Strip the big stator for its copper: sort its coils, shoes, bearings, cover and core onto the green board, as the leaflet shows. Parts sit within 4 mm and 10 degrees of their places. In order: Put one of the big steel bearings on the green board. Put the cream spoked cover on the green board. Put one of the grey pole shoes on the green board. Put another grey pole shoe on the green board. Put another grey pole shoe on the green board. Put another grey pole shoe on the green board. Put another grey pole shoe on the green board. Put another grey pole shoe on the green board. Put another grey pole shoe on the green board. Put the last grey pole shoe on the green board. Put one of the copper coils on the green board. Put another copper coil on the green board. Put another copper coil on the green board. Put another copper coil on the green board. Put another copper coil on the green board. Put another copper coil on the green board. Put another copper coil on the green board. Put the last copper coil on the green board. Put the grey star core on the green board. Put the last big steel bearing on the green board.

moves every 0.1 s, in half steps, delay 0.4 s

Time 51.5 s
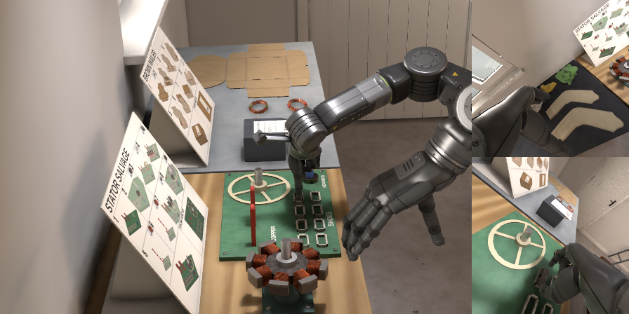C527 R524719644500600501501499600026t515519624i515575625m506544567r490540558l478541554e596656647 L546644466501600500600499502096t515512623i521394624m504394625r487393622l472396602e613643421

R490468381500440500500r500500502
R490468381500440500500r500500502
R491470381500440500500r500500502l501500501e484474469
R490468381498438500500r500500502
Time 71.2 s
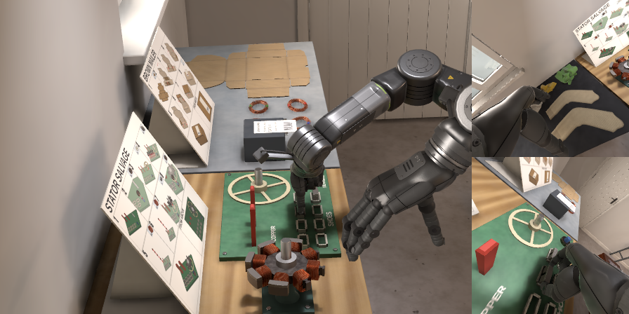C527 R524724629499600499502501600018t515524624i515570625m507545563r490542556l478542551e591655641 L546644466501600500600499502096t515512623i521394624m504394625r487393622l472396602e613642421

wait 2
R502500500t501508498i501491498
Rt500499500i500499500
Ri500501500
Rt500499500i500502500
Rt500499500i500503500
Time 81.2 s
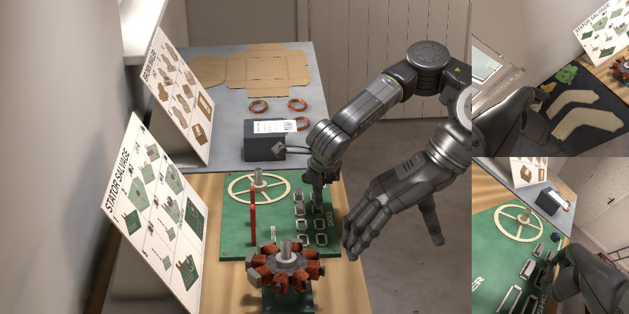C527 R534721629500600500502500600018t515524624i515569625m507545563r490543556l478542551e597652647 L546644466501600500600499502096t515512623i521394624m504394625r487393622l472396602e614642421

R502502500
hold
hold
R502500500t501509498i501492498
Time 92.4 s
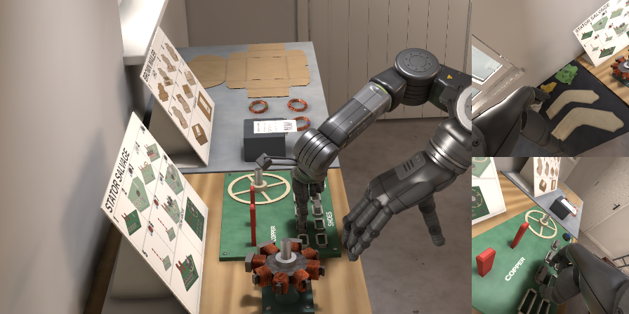C527 R523717609499600500490500600026t515519624i515575625m506543572r490541561l478540556e587650632 L546644466501600500600499502096t515512623i521394624m504394625r487393622l472396602e613642421

R488464419500426500500e503480490
R488470419500428500500e501486490
R488484421498430500500
R488492423498436500500
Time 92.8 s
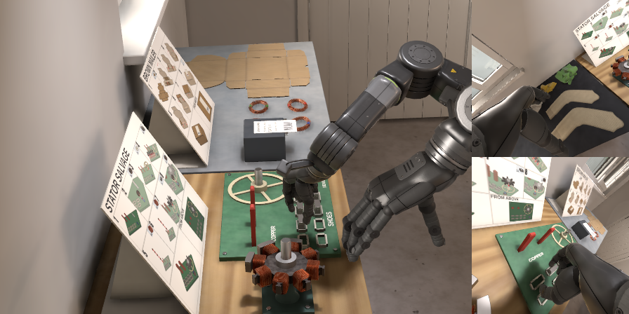C527 R521710594500600500447500585026t515519624i515575625m506543574r490540566l479539559e588646630 L546644466501600500600499502096t515512623i521394624m504394625r487393622l472396602e613642421

R491498439498448500500
R495500459500466500500
R499500482500482502500
hold
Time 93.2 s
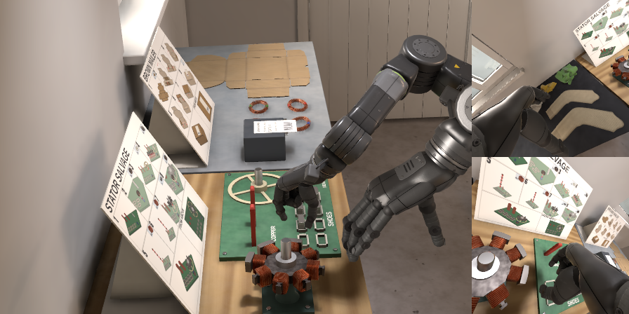C527 R518704579500600500414500551026t515519624i515575625m506543574r490540566l479539559e588643629 L546644466501600500600499502096t515512623i521394624m504394625r487393622l472396602e613642421

hold
hold
hold
R502504502
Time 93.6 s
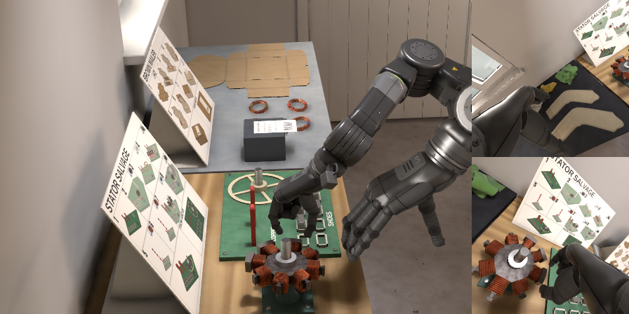C527 R517704569500600501404500527026t515519624i515575625m506543574r490540566l479539559e587644627 L546644466501600500600499502096t515512623i521394624m504394625r487393622l472396602e613642421

R500510502498498500500
R500520502
R500526502t500502500i500497500
R502526502t500505500i500495500
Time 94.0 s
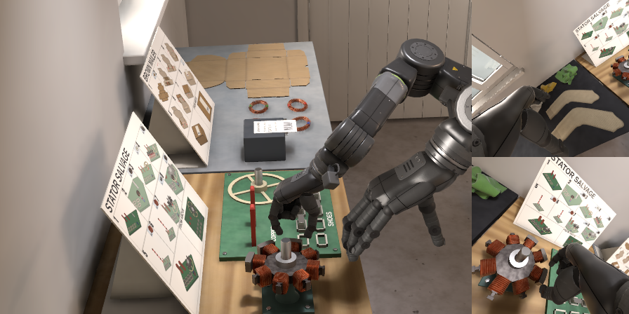C527 R517704569500600500403500526026t515519624i515575625m506543574r490540566l479539559e587644628 L546644466501600500600499502096t515512623i521394624m504394625r487393622l472396602e614642421

R502518500i500495500
R502508500500500500500t500504500i500495500
Rt500499500i500495500
Rt500503499
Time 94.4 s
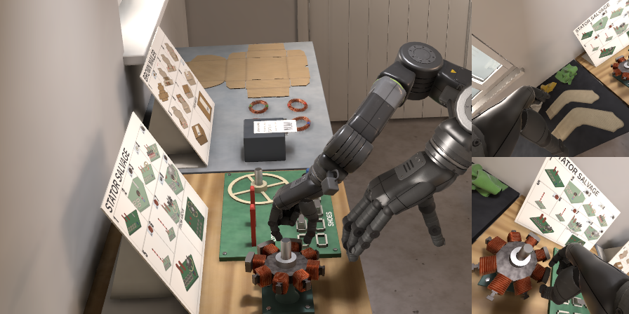C527 R517709569500600500403500525025t515519624i515574625m506543574r490540566l479539559e586646628 L546644466501600500600499502096t515512623i521394624m504394625r487393622l472396602e614642421

Rt501510498i502490498m500500498r500500498l500501498
Rt501517497i502485496m500500497r500500497l500500497
R506498500500504500500t501517496i502484495m500500497l501500497
R510498499500512500500t502518496i502483495m500500497r500500497l501500497
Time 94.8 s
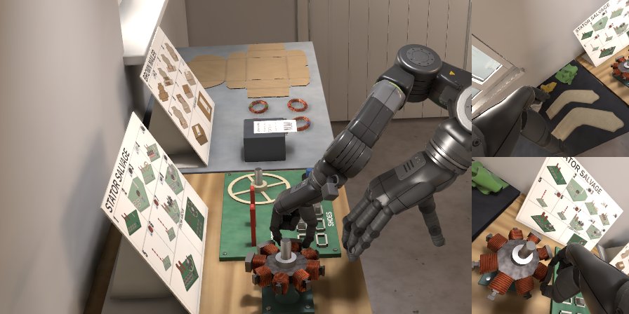C527 R517711569500600500403500525020t515522624i515570626m506543574r490540566l479539559e586647628 L546644466501600500600499502096t515512623i521394624m504394625r487393622l472396602e614642421

R516498497500522500500m500500497r500500497
R521498494500532500500m500500497l500500498
R525498492500538500500i502482495m500500497r500500497l500500498
R525498490500540500500
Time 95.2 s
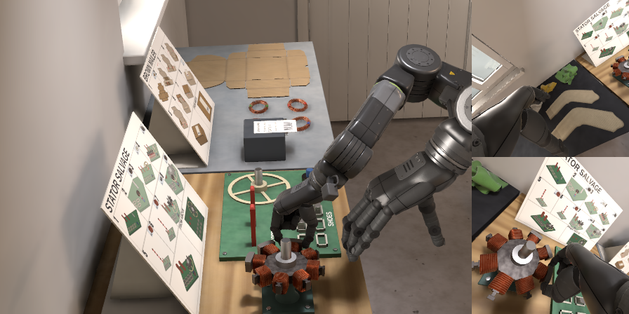C527 R517711569500600500404500527018t515524624i515569625m506543571r490540563l479539556e586647628 L546644466501600500600499502096t515512623i521394624m504394625r487393622l472396602e614642421

R523498488500538500500m500500497r500501497l500501498
R521498486500538500500
R521498486500538500500
R521498486500540500500t501517496m500501498r499501499l500501499
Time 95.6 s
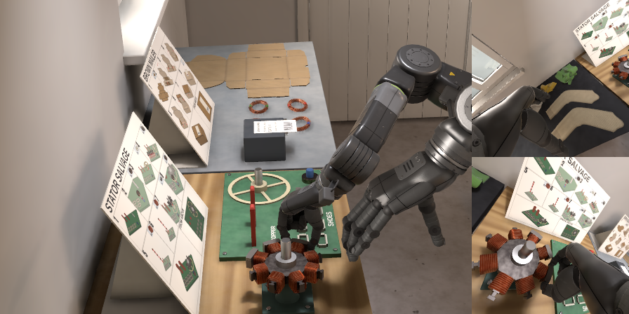C527 R520711568500600500411500546017t515524624i515570625m506543567r490540560l479539554e585646624 L546644466501600500600499502096t515512623i521394624m504394625r487393622l472396602e614642421

R519498483500540500500
R518498481500538498500
R515498483500536498500m500501499r500501499l500501499
R513498485500532500500
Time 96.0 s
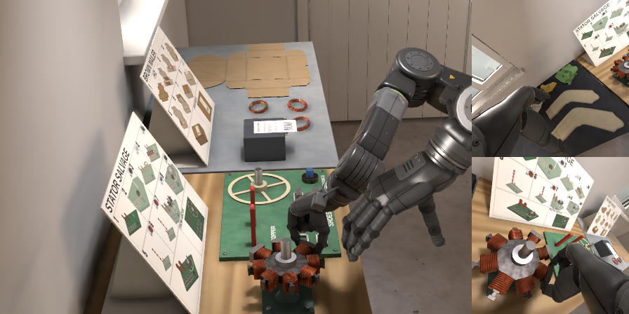C527 R524711565499600500426500567017t515524624i515570625m506543564r490541557l479540552e582645617 L546644466501600500600499502096t515512623i521394624m504394625r487393622l472396602e613642421

R511494489500524500500
R506486494
R504476500e505484492
R502466502
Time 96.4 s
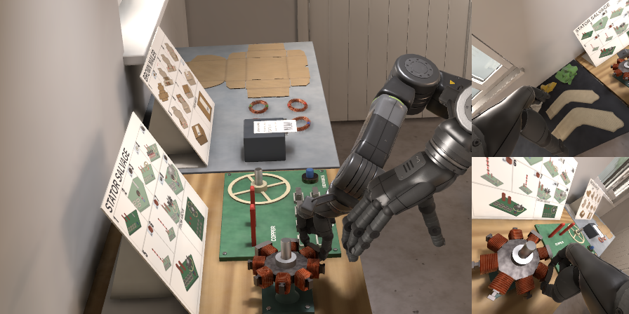C527 R527711562500600500445500583018t515524624i515570625m506545563r490542556l478542551e580645609 L546644466501600500600499502096t515512623i521394624m504394625r487393622l472396602e614642421

R502464502
R502466502
R502472504
R501478508
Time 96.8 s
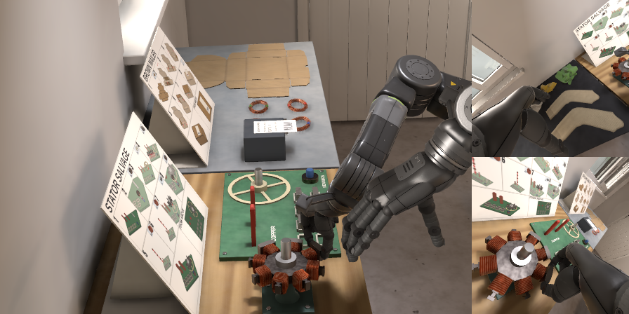C527 R528708561500600500452500588018t515524624i515570625m506545562r490542556l478542551e580645605 L546644466501600500600499502096t515512623i521394624m504394625r487393622l472396602e613642421

R504484526500504500500
R508490551500508500500
R512500579500514500500
R512514599500522500500
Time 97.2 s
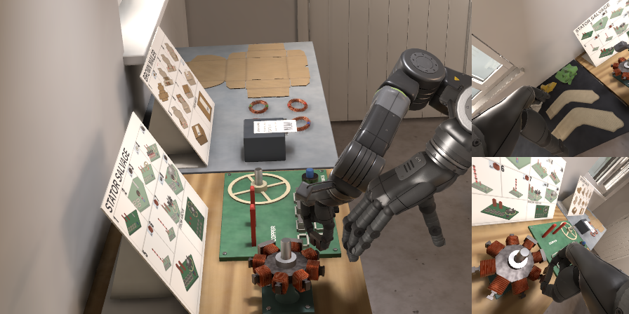C527 R528703561500600500451500587018t515524624i515569625m506545562r490542556l478542551e581641605 L546644466501600500600499502096t515512623i521394624m504394625r487393622l472396602e613642421

R513528609500530500500
R515540614500534500500
R517544612500534500500
R517546612500534500500
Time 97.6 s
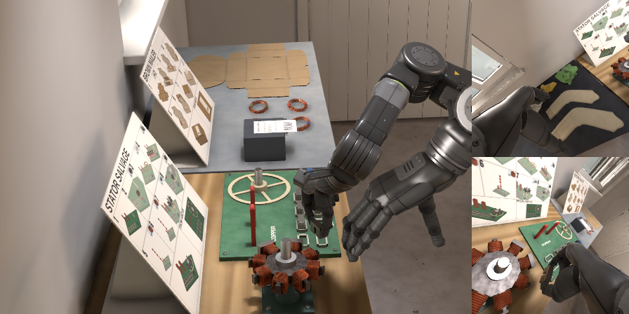C527 R529702571500600500457500590018t515524624i515569625m506545562r490542556l478542551e583640612 L546644466501600500600499502096t515512623i521394624m504394625r487393622l472396602e613642421

R515544610500534500500
R512546603502534500500e516524545
R509542583502528500500
R507532561502522500500
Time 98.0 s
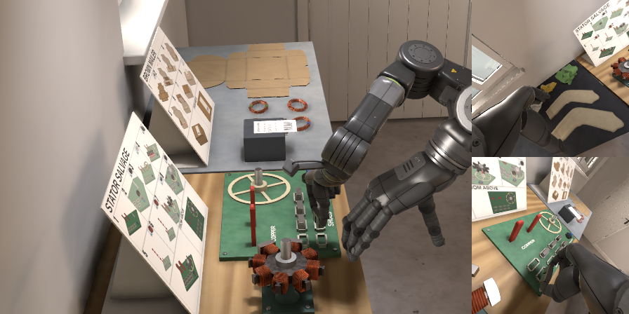C527 R532710592500600499478501597018t515524624i515569625m506545562r490542556l478542551e586644626 L546644466501600500600499502096t515512623i521394624m504394625r487393622l472396602e613642421

R505520535500512500500
R503508514500506500500
hold
hold
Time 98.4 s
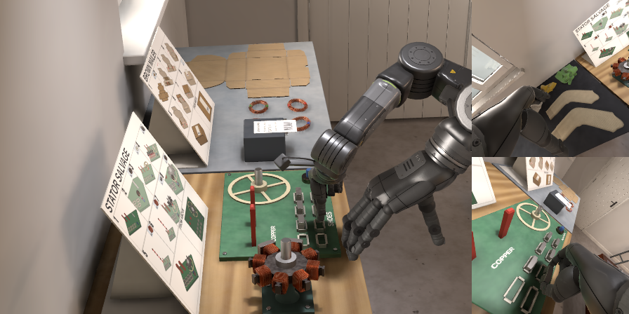C527 R534718610500600500498500600018t515524624i515569625m506545562r490542556l478542551e590649636 L546644466501600500600499502096t515512623i521394624m504394625r487393622l472396602e614642421

hold
hold
R500500500
R502502500
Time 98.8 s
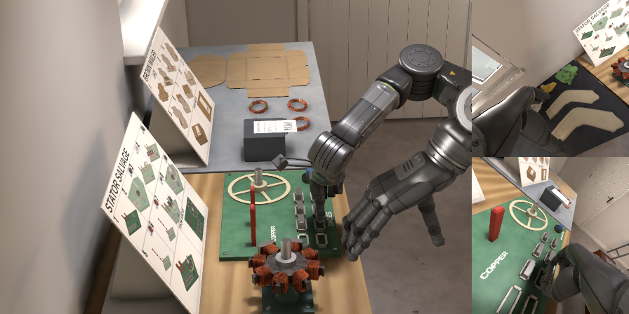C527 R534720614500600500502500600018t515524624i515569625m506545562r490542556l478542551e590651638 L546644466501600500600499502096t515512623i521394624m504394625r487393622l472396602e614642421

R502508500498498500500
R502512500
R502516500
R502518500
R502514500
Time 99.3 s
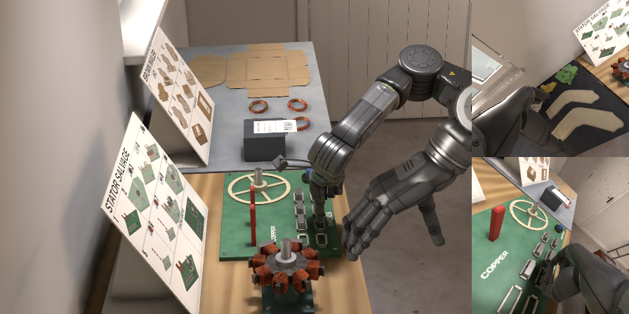C527 R534721613500600500502500600018t515524624i515569625m506545562r490542556l478542551e590651638 L546644466501600500600499502096t515512623i521394624m504394625r487393622l472396602e614642421

R502510500
hold
hold
hold
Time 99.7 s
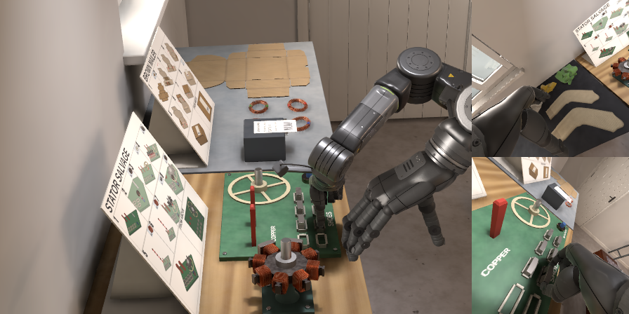C527 R534724613500600499501501600018t515524624i515569625m506545562r490542556l478542551e590652638 L546644466501600500600499502096t515512623i521394624m504394625r487393622l472396602e614642421

R502500500t500509498i502491498
Rt500499500i500499500
Ri500501500
Rt500499500i499502500
Rt500499500i500503500
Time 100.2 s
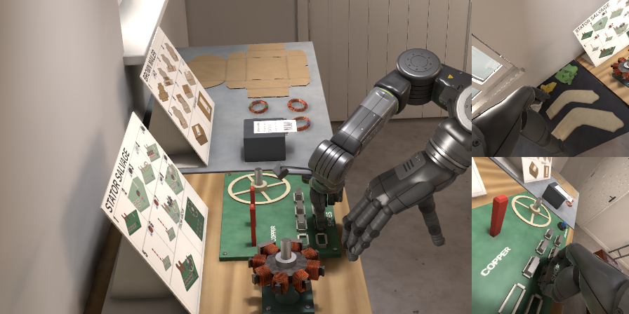C527 R534725613500600499501501600018t515524624i515569625m506545562r490542556l478542551e590653638 L546644466501600500600499502096t515512623i521394624m504394625r487393622l472396602e614642421

Rt500498500i500503500
R502492502t500497500i500504500
R502480502i500504500
R502462500m500500501r500500501l500500501
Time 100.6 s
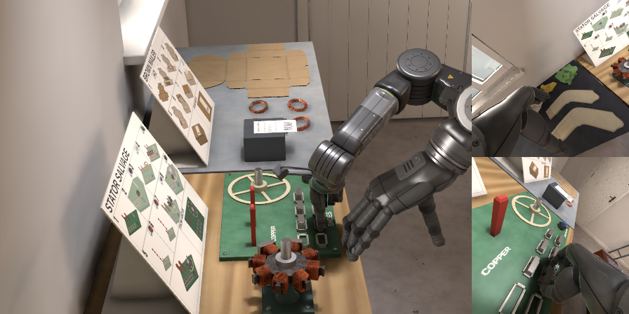C527 R534726613500600499501501600021t515522624i515571625m506545562r490542556l478542551e590653638 L546644466501600500600499502096t515512623i521394624m504394625r487393622l472396602e614642421

R502454498498498500500i500501500m500499505r500500503l500498504
R499462490500492500500m500498507r500499503l500499503
R494474479500480500500m500498508r500498507l501498505
R483476457500462500500m500500506l500500503
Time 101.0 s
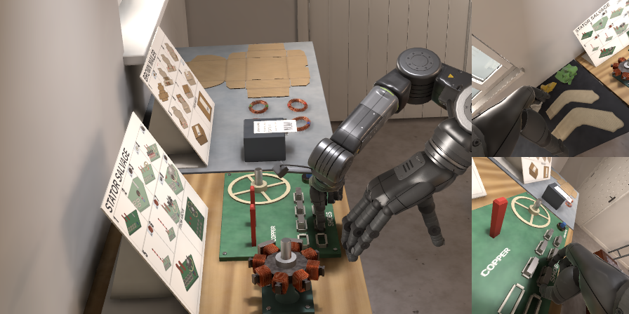C527 R534724613500600499501501600026t515519624i515575625m506545562r490542556l478542551e590653638 L546644466501600500600499502096t515512623i521394624m504394625r487393622l472396602e614642421

R477470438500446500500m500501505r500500504l500500503
R472462426500434502500r500500502l500500502
R472458420500430502500r500500502
R472458420500428502500e498474478
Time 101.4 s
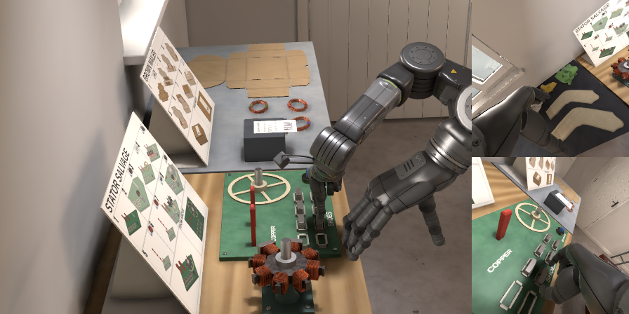C527 R533717611500600499493501600026t515519624i515576625m506543570r490541562l478540555e591650638 L546644466501600500600499502096t515512623i521394624m504394625r487393622l472396602e614642421

R470460419500428500500l501500501
R469464417500426502500
R469468417500426502500
R470482419500430502500l500499501
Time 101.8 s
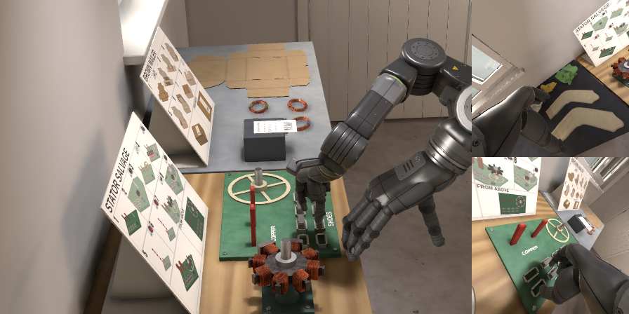C527 R527711596500600499452501588026t515519624i515576625m506544574r490540565l478540558e590646634 L546644466501600500600499502096t515512623i521394624m504394625r487393622l472396602e614642421

R472492424500436500500
R479500440500450500500
R485500459498466502500
R495502482498482502500
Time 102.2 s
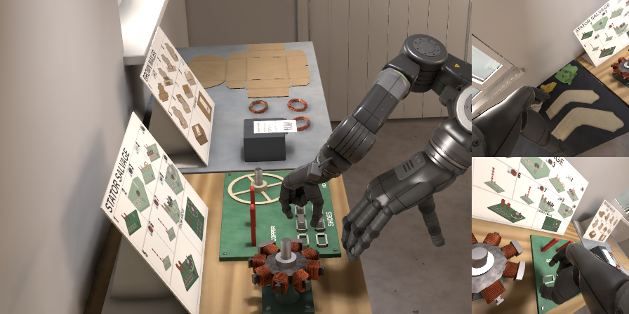C527 R521704581500600500417500555026t515519624i515576625m506544574r490540566l479540559e589643631 L546644466501600500600499502096t515512623i521394624m504394625r487393622l472396602e613642421

hold
R502498502
hold
hold
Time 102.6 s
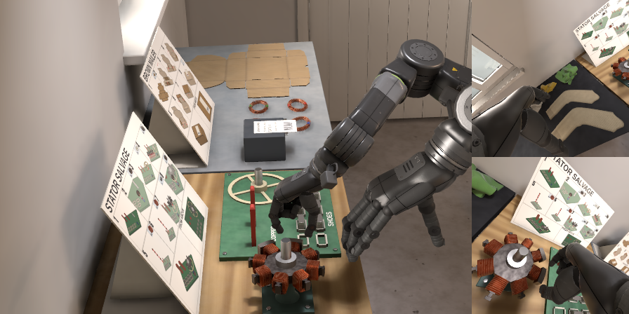C527 R517704569500600500404500527026t515519624i515576625m506544574r490540566l478539560e587644628 L546644466501600500600499502096t515512623i521394624m504394625r487393622l472396602e613642421

R502504500
R502510500
R502520502
R502526502t500503500i500498500
R502526502t500505500i500492500
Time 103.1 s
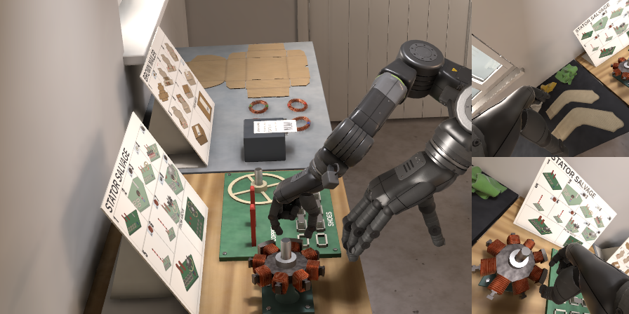C527 R517704569500600500403500526026t515519624i515576625m506544574r490540566l478539560e587645628 L546644466501600500600499502096t515512623i521394624m504394625r487393622l472396602e613642421

R502520502i500490500
Rt500504500i500495500
hold
Rt501509498i502492498m500500498r500500498l501501499
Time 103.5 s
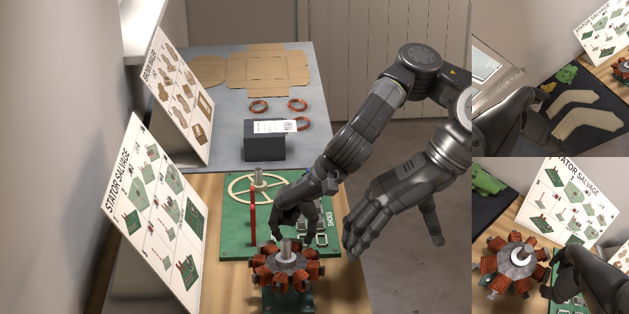C527 R517709569500600500403500526025t515520624i515575625m506544574r490540566l478539560e586646628 L546644466501600500600499502096t515512623i521394624m504394625r487393622l472396602e613642421

Rt501515496i502485496m500500497r500500497l501500497
Rt501517496i502483496m500500497
Rt501517496i502483496m500500497r500500497l501500497
R504498500500502500500m500500497r500500497
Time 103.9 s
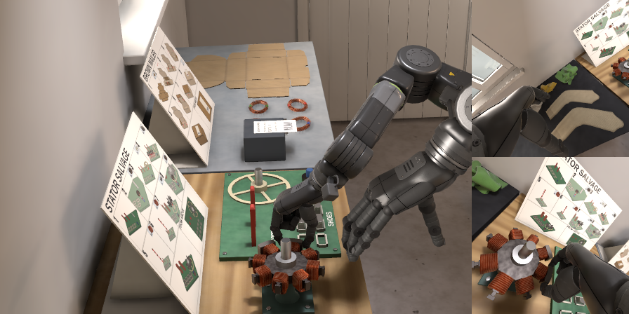C527 R517711569500600500403500526020t515522625i515571626m506544574r490540566l478539560e586647628 L546644466501600500600499502096t515512623i521394624m504394625r487393622l472396602e613642421

R508498499500508500500m500500497l501500498
R512498497500518500500m500500497r500500497l500500498
R518498495500528500500
R523498492500534500500m500500497r500501497l500500498
R525498490500538500500e491486465
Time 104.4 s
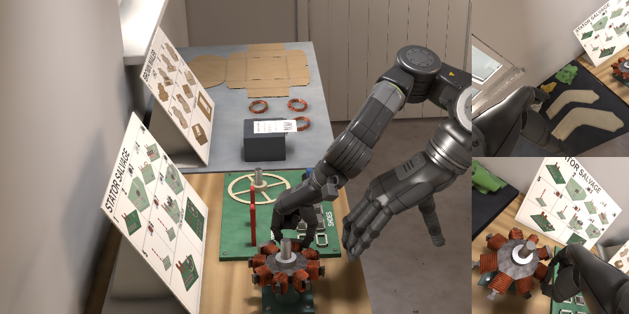C527 R517711569500600500404500527018t515524624i515569625m506544569r490540561l479539556e586647628 L546644466501600500600499502096t515512623i521394624m504394625r487393622l472396602e613642421

R523498490500538500500t502516496i502483495m500500497r500501498l500501498
R523498488500538500500
R521500486500538500500
R521498486500538500500m500501499r499501499l500501499
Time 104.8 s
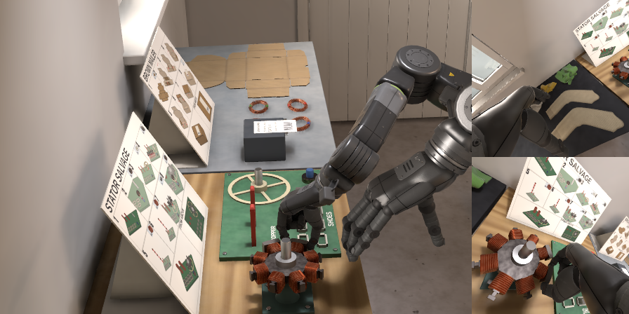C527 R520711568500600500409500541018t515524624i515570625m506544566r490540559l479539554e585646624 L546644466501600500600499502096t515512623i521394624m504394625r487393622l472396602e613642421

R519498483500538498500
R517498483500538498500
R517498483500538500500r500502499l500501500
R515498485500534500500
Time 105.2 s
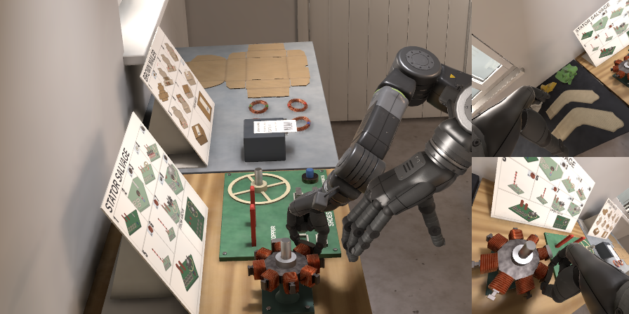C527 R524711566499600500424500565018t515524624i514569625m506544563r490541557l479540552e583644617 L546644466501600500600499502096t515512623i521394624m504394625r487393622l472396602e613643421

R511498487500528500500
R507492493500516500500
R504482496
R502470500
